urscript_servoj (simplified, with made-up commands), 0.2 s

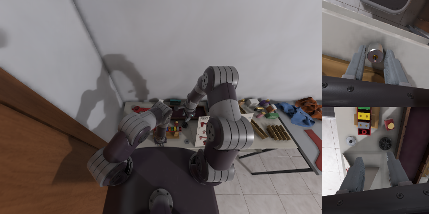R joints 0 25 35 101 1 18 75, 404 -186 1020, 0 1 -100, 97 26 1, 42. L joints -41 65 39 85 2 -9 48, 277 3 792, 1 0 -100, -15 99 0, 36. Torso joints 872. Base. Head 0 56. Camera 14 -1 1736, 56 0 -83, 0 -100 0
right: servoj([-0.0070, 0.4307, 0.6167, 1.7680, 0.0158, 0.3196, 1.3027])
right: rq_move(141)
left: servoj([-0.7154, 1.1414, 0.6796, 1.4756, 0.0351, -0.1645, 0.8354])
left: rq_move(158)
set_torso([0.872])
set_base([0.000, 0.000, 0.0000])
set_head([-0.0013, 0.9780])

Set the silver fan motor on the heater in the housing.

left: servoj([-0.7145, 1.1444, 0.6790, 1.4732, 0.0343, -0.1629, 0.8352])
left: rq_move(188)
set_base([0.000, 0.000, 0.0001])
